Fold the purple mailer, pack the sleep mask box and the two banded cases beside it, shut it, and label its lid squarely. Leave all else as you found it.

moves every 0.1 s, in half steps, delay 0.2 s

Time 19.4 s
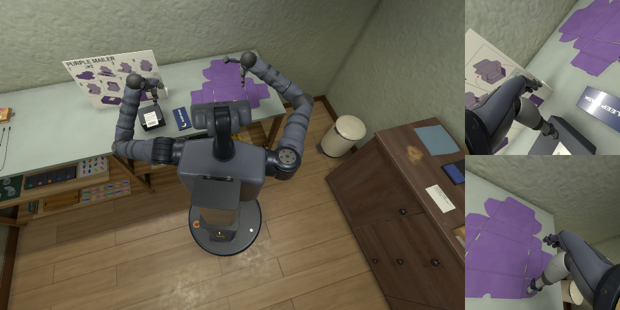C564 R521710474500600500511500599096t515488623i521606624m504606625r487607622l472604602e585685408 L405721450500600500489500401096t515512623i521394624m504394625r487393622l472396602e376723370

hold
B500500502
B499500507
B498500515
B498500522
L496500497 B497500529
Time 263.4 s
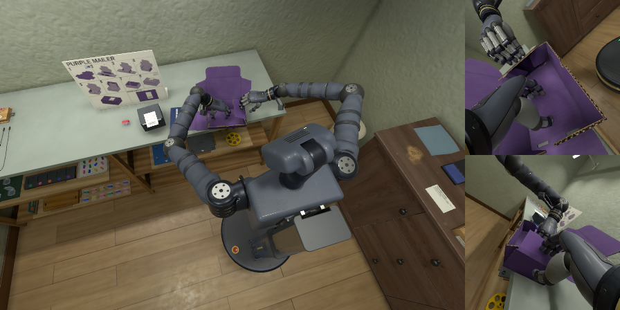C564 R525733436455589497411455494044t515517624i522578626m504575625r488577621l473579609e630668406 L487745433499600500401499487054t516486625i520422626m504410626r488413622l473412609e442697359

L483420497497492499500m500504499
Ri500498499 L486452498496480495500
L487476495495472494500t500501500
Ri500497499 L487486495495468494500
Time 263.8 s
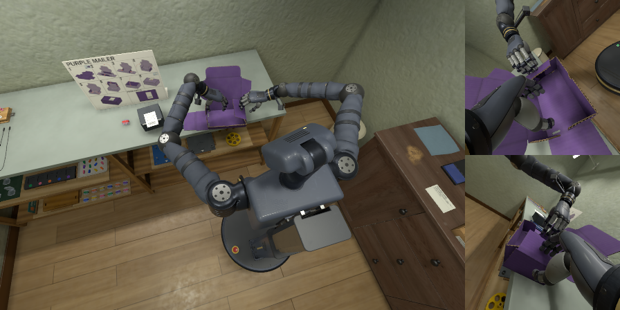C564 R526733436455589497411455494045t515517624i521577626m504576625r488577621l473579609e630668406 L484727433499600499401499484061t515491625i521415626m504413626r488413622l473412609e440689358

Ri500498500 L488492494494466492500
L490494494494466492500
L490496494494466492500
L490494494494464492500
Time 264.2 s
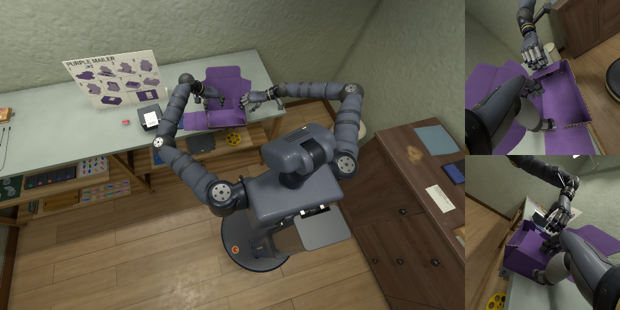C564 R525733436455589497411455494044t515517624i521576625m504576625r488577621l473579609e630668406 L481722432505600496408503462062t515492625i521415626m504414625r488413622l473412609e435689353

L490494494494464492500
L490494494494466492500e478492473
Ri500499501 L488494494492466493500
L488492494495466494500
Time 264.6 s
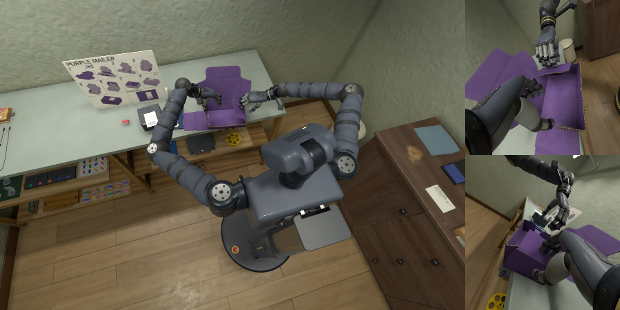C564 R525733436455589497411455494044t515517624i521576625m504576625r488577621l473579609e630668406 L479721430512599493421506438062t515492625i521415626m504414625r488413622l473412609e430690347

L490494494495466494500
L490494494494466492500
L490494494494466492500
L491496495494466492500
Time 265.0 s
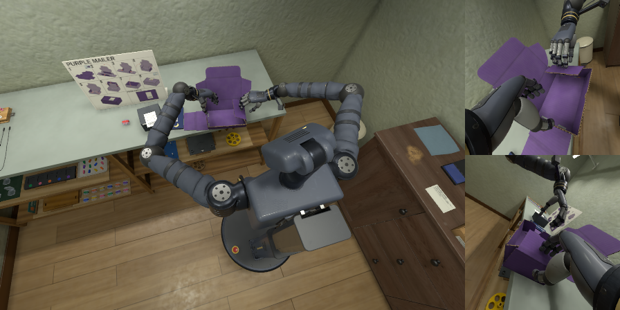C564 R525733436455589497411455494044t515517624i521576626m504576625r488577621l473579609e630668406 L477719429519598493440506420062t515492625i521415626m504414625r488413622l473412609e426688341

L491504500496468486500
Ri500498499 L495512503499468483500
L495518504500468482500
L495518504500470482500e489502477
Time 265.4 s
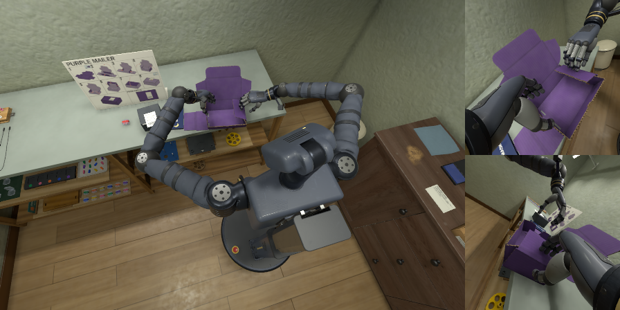C564 R526733436455589497411454494044t515517624i521576626m504576625r488577621l473579609e630668406 L476719428529596495463506407062t515492625i521415626m504414625r488413622l473412609e423688336

L497520504500470482500e491506476
L497518504500468482500e491508477
Ri500499500 L497520504500468482500
L495518504499470483500
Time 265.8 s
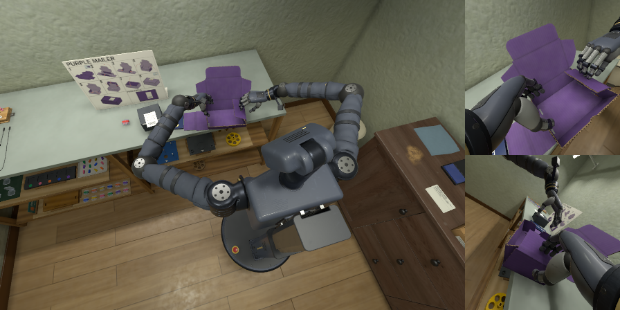C564 R525733436455589497411455494044t515517624i521576625m504576625r488577621l473579609e630668406 L475722429542591504487510401062t515492625i521415626m504414625r488413622l473412609e421690330

L497518504499470483500
L497518504500468482500
L499512503500478487500
hold
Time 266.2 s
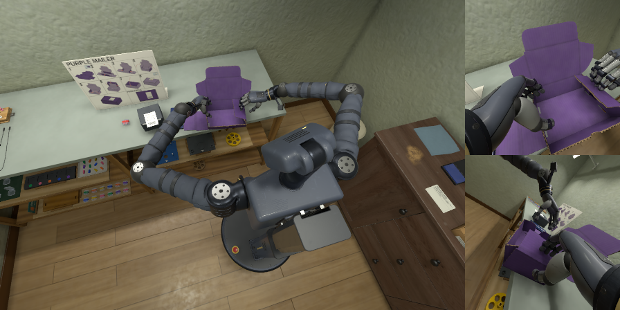C564 R525733436455589497411455494044t515517624i521576625m504576625r488577621l473579609e630668406 L475726431551585514512509401062t515492625i521415626m504414625r488413622l473412609e419692327

L500502500
hold
hold
Lt500504500i500495499m500499500
Lt500517499i500481496m500488498r500494499l500498500
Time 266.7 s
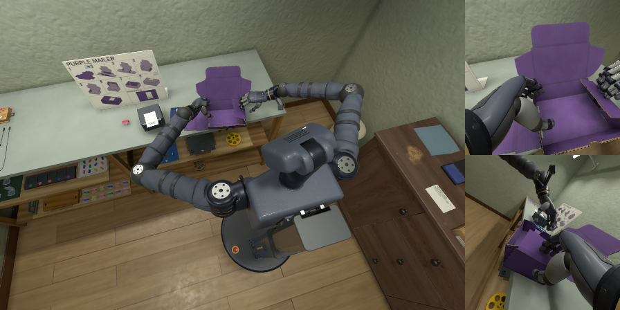C564 R525733436455589497411455494044t515517624i521576625m504576625r488577621l473579609e630668406 L475728431555582520522509403062t515492625i521415626m504414625r488413622l473412609e419693325

Lt499531493i500469490m500472493r500484498l499490496
Lt500536485i499468487m500464487r500471492l498478489
Lt499527484i500475486m500474488r500464484l497471480
Ri501500500 Li500486490m500482489l498475479
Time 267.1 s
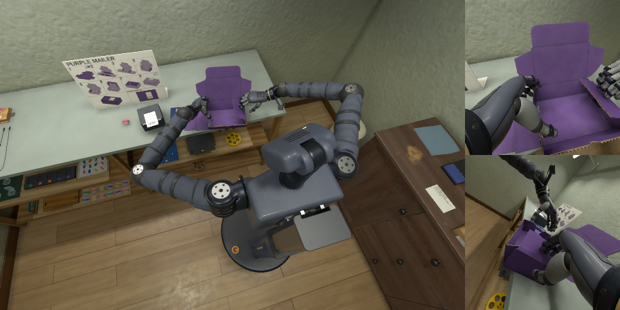C564 R525733436455589497411455494044t515517624i521576625m504576625r488577621l473579609e630668406 L475728431555582519522509403096t514515621i521390619m504394621r488402620l472405607e419693325

Lt501505494r500486491
Lr500495497
hold
L499518503488500499500l500499499
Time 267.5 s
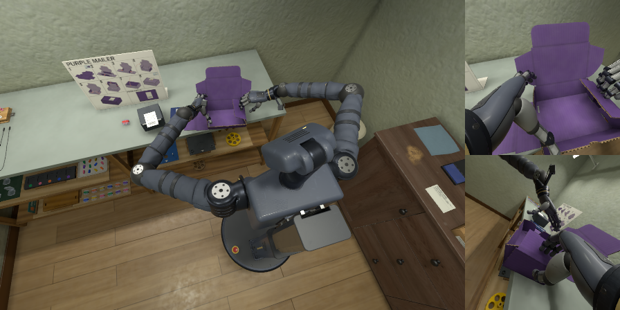C564 R525733437455589497411455495044t515517624i521576625m504576625r488577621l473579609e630668406 L475728431555582519522509403096t515536607i521371607m504370609r487370605l470376585e419693325

L497540504478500495500
Ri500499500 L499546503480500496500
L500538500
L500526500
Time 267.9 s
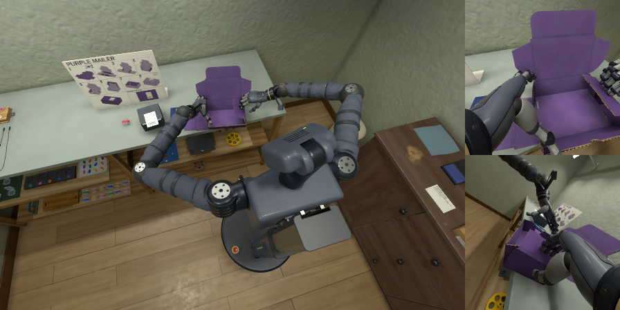C564 R525733436455589497411455494044t515517624i522577625m504576625r488577621l473579609e630668406 L475733431556582511522498402096t516536607i521371607m504370608r487369605l469375583e420694328

Ri499498500 L499520498
L500514496
L501506488
L501504484m500501501
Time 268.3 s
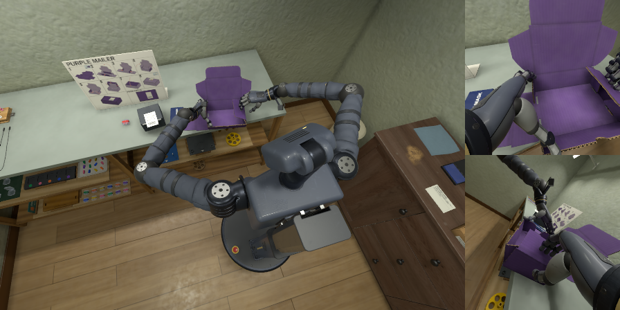C564 R525733436455589497411455494044t515517624i521576625m504576625r488577621l473579609e630668406 L475739431556582510522497402096t515536607i522370607m504369608r487369605l469375583e421696328

L501504484i499500501
Ri499499500 L501504484
L501504484i498500501m501502501
L501510488504500500500i498501501
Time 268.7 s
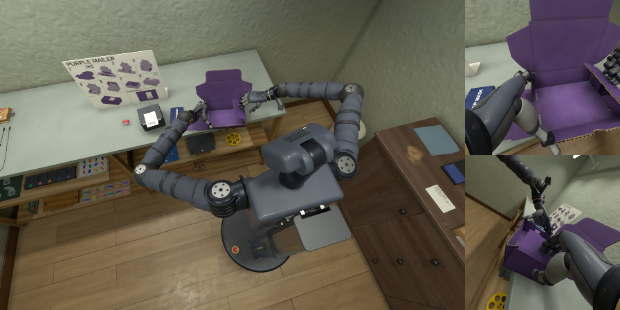C564 R525733436455589497411455494044t515517624i521576625m504576625r488577621l473579609e630668406 L475739427556582510522497402096t516536607i522369607m503368608r487369605l469375583e420696325

Ri500499501 L500514496514500502500
L499518498520500504500i497502500m501503501e496508482
L499518498520500504500i497502500e497508484
L500520500512500503500t496500500
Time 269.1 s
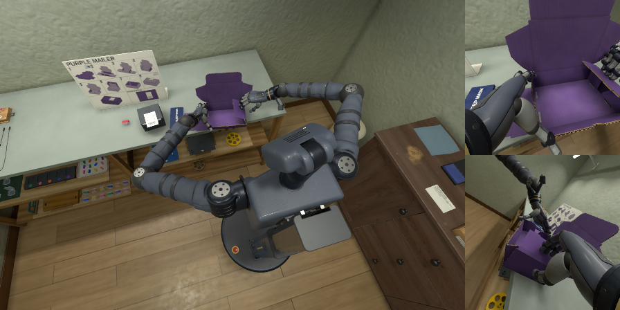C564 R526733436455589497411455494044t515517624i520575626m504576625r488577621l473579609e630668406 L475740426555582516522504403096t517537606i522370607m503369608r487369605l469375583e419697323

Ri500501499 L502522504t494499500m502502501
Lt492499500
L501520506t491498501i497500500
Ri501502500 Lt490498501
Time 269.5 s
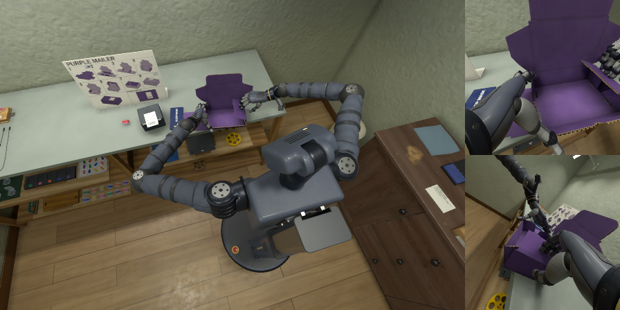C564 R526732436455589497411455494043t515517624i521575625m504576625r488577621l473579609e630668406 L475741425554581521522510403096t521538605i521371607m503369608r487369605l469375583e418697320

Lt490498501i498499500m503502502
Rm499500501 Lt489498501i498499500
hold
Ri500501501 Lt489498500
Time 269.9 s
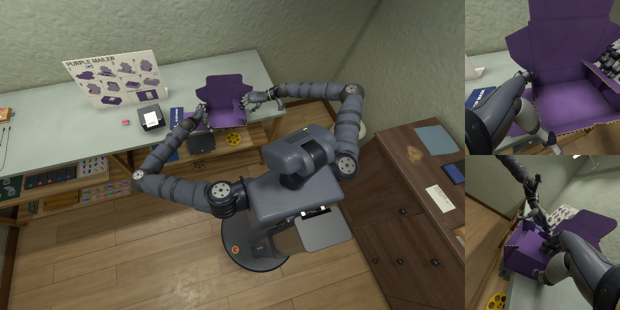C564 R526732436455589497411455494044t515517624i521576625m504576625r488577621l473579609e630668406 L475741425554582520522510403096t519537606i521371607m503369608r487369605l469375583e418697320

Lt488498500
Ri499499500 Li498500499m504503501
Lt488497501
hold
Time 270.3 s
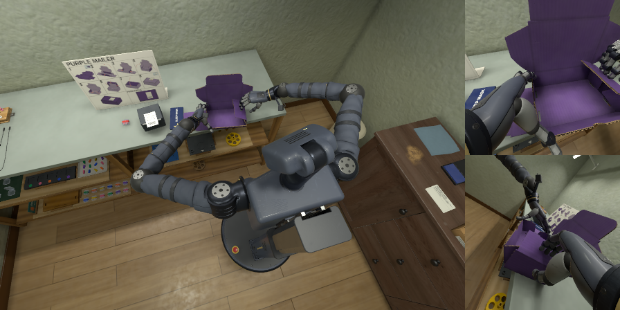C564 R526732436455589497411455494044t515517624i521577626m504576625r488577621l473579609e630668406 L476740425554582520522509403096t517537606i521370608m503369608r487369605l469375583e418697321

Lt492495503i498502502m503505503r500503503l501502503
Rm500501500 L499520507504500500500t497490509i500511509m502512510r500512509l502509510
L501518506503500501500t498487510i500512509m501512510r500513510l502510511
Rm501501500 L502514508500502500500t498487510i500513509m501513509r500512509l502511510
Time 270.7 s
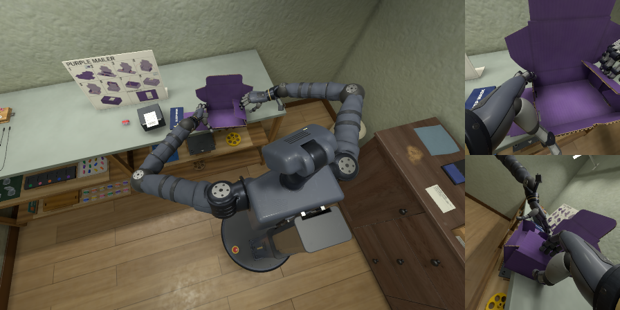C564 R526732436455589497411455494044t515517624i521576625m504576625r488577621l473579609e630668406 L476740425554582520522509403096t516537606i521372609m503370609r488371606l470376585e418697321

L502512508t497487509i499505504m501508505r500505503l501505504
Ri501501500 L500510509t497491507i498505503m502507504r500504502l500503502
L498508510t496497501i498503501m502503501r500503502l500502502
L496508511t496497500i498504501m502503500
